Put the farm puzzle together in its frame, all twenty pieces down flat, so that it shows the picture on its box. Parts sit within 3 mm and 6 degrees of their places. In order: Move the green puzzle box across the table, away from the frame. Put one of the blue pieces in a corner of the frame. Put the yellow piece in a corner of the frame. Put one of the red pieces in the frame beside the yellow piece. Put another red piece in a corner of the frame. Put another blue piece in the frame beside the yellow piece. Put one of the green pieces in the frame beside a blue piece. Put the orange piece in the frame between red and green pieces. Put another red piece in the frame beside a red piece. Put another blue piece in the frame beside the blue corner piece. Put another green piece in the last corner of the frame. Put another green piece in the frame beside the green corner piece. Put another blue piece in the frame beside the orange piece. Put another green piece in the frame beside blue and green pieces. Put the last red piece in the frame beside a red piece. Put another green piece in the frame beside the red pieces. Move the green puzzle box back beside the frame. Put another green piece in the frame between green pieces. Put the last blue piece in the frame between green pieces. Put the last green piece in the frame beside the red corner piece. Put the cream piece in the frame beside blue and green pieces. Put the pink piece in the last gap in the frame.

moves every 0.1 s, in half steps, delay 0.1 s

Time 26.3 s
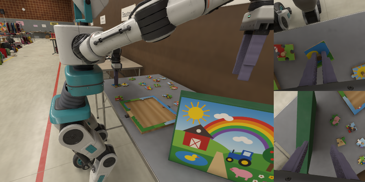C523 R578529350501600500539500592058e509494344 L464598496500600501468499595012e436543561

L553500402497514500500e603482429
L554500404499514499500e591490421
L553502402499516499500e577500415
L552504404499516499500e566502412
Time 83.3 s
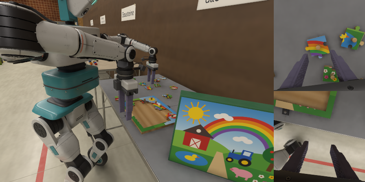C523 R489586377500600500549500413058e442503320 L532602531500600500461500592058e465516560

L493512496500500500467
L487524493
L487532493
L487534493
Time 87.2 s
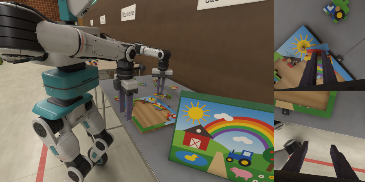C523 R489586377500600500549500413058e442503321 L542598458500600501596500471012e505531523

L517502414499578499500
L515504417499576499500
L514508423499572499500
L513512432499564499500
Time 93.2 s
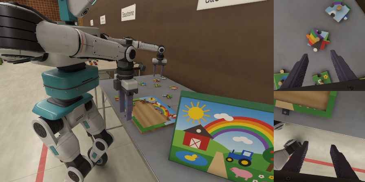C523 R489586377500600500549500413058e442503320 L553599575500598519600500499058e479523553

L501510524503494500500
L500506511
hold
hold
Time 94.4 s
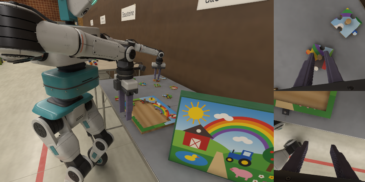C523 R489586377500600500549500413058e442503320 L553611584499598521600500503025e484527549

hold
L500500500
hold
L500500500500500500475
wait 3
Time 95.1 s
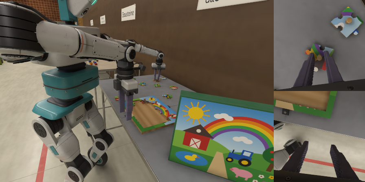C523 R489586377500600500549500413058e442503320 L553612584499598521600500503025e484527549

hold
hold
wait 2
L500480500
L500460497500502500500
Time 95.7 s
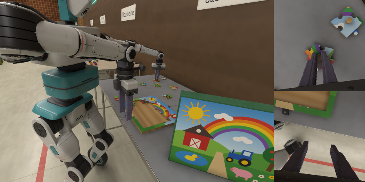C523 R489586377500600500549500413058e442503320 L553611584499598521600500503012e484527550

L497446486500508500500
L495442469500516500500
L490454446500528500500
L486474422499538501500
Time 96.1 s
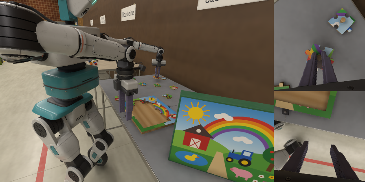C523 R489586377500600500549500413058e442503320 L553599579502598521600500493012e477522555

L482490403499548501500
L478498391499556501500
L478502385499558501500
L479502382499556501500
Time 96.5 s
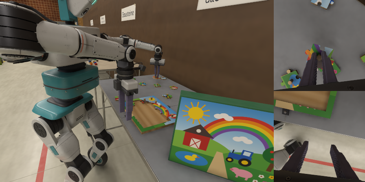C523 R488586377500600500549500413058e442503320 L549597557510598520590500456012e469518559

L479502382497556503500
L479502382497556503500
L476502382499556501500
L476502382499556501500
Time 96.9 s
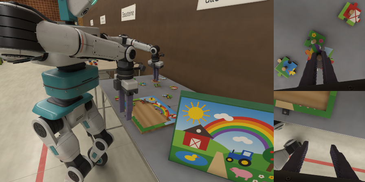C523 R489586377500600500549500413058e442503320 L544597530516598514563500422012e469518559

L474502383499556501500
L474502383499554501500
L473500382499554501500
Re500502500 L471500383499554501500e542512474
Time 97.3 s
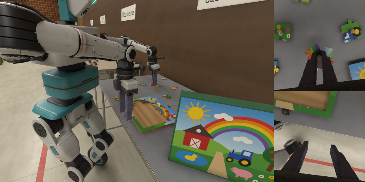C523 R488586377500600500549500413058e442503320 L538597504520598506525501403012e476522555

L470500385500554500500
L470500385499554499500
L467504385499554501500
L469504386499554501500
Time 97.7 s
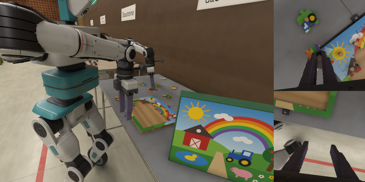C523 R489586377500600500549500413058e442503320 L531597478521598497483501402012e487526546

L470506396499548501500
L472510410499542501500e542516451
L476516429500534500500e535510456
L483518444499526499500
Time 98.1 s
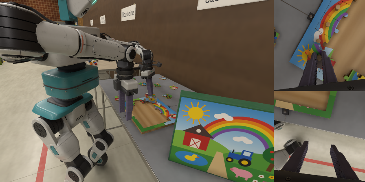C523 R488586377500600500549500413058e442503320 L525599456518598490449501414012e498530535

L488518462497518500500
L492518477499510501500
L496520490500506500500
L499522499
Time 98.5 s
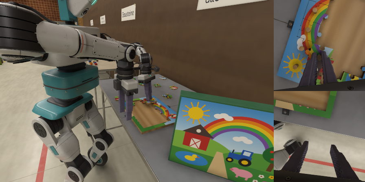C523 R489586377500600500549500413058e442503320 L523603449516598488439500421012e500532531

L501518501
L500512500
hold
hold
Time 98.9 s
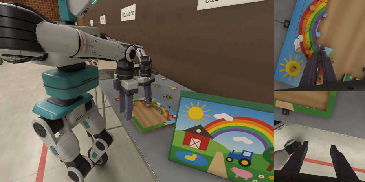C523 R489586377500600500549500413058e442503320 L523607449516598488438500421012e500533531

hold
L501500501
L501502501
L501504501500498500500
L501506501
L500508500
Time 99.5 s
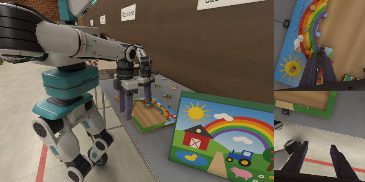C523 R489586377500600500549500413058e442503320 L523608449517598488439500421012e500534531

L500510500
L500512500
L500512500
L500508500
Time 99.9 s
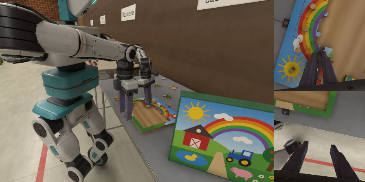C523 R488586377500600500549500413058e442503320 L523610449516598488439500421012e499535531

L499502499
L500500500500500500518
hold
hold
hold
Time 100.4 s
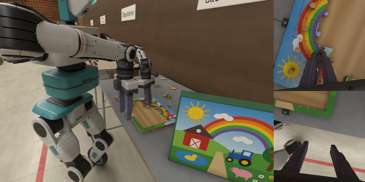C523 R489586377500600500549500413058e442503320 L523610449517598488439500421027e499535531

hold
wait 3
L499474499
L499450501500500500528
L500446517501490501500
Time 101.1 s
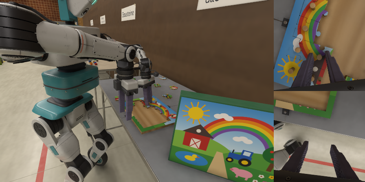C523 R489586377500600500549500413058e442503320 L523606449517598488439500421030e500533531

L502454534500480503500
L502468557500466503500
L500482578503452503500
L498494599503438506500
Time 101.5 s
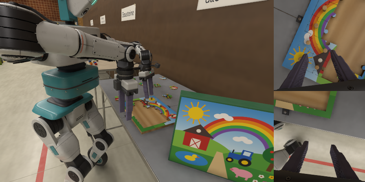C523 R489586377500600500549500413058e442503320 L523597459517598491457500410058e494528539

L498498610501430507500
L493500614501428507500
L492502613501426507500
L493500612501426507500
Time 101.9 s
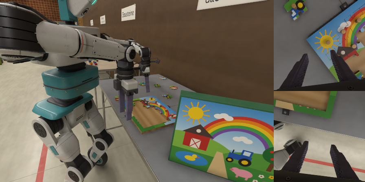C523 R489586377500600500549500413058e442503320 L522597483514599501509499400058e480523553

L492500610498428507500
L489500607498428507500
L488500606497428506500
L491502603497428506500
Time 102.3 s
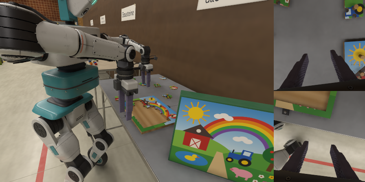C523 R488586377500600500549500413058e442503320 L520597508507600505562500421058e464516561

L492500602497426506500e442480520
L492500599496426504500e447486514
L492502596496428501500e450490512
L495506588496436501500e460488508
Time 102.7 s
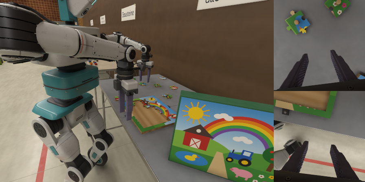C523 R489586377500600500549500413058e442503320 L518597530501600504595500468058e452512564

L498510576496444501500
L499514562497454500500
L499514548499464499500
L499514531500476500500
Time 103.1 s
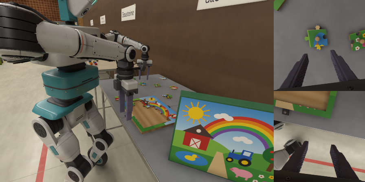C523 R489586377500600500549500413058e442503320 L517600546500600500600500509058e447510565

L500512520500486500500
L501506510500494500500
hold
hold
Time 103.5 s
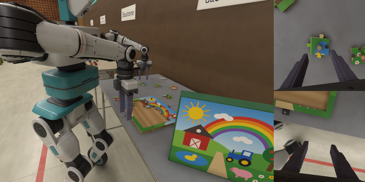C523 R489586377500600500549500413058e442503320 L517602550500600500598500518058e447510565

hold
L500514506500500500467
L500526511
L501532513
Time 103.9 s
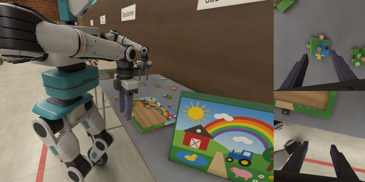C523 R489586377500600500549500413058e442503320 L517604551500600500598500518048e448511565

L500534511
L500532508
L500526506
L500516500
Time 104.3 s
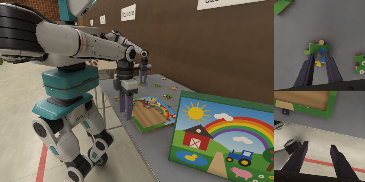C523 R489586377500600500549500413058e442503320 L517611553500600500598500518025e450511564

L500508500
L500504500
hold
hold
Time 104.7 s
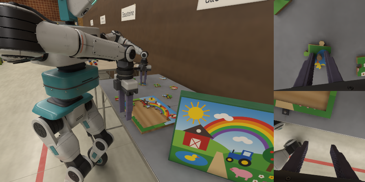C523 R489586377500600500549500413058e442503320 L517613553500600500598500518025e451511564

L500500500500500500475
hold
hold
hold
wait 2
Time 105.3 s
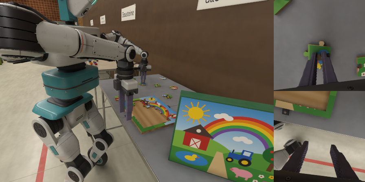C523 R489586377500600500549500413058e442503320 L517613553500600500598500518012e451511564

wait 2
L500480500
L500458497500502500500
L496444484500510500500
L494442470500520500500e476500504
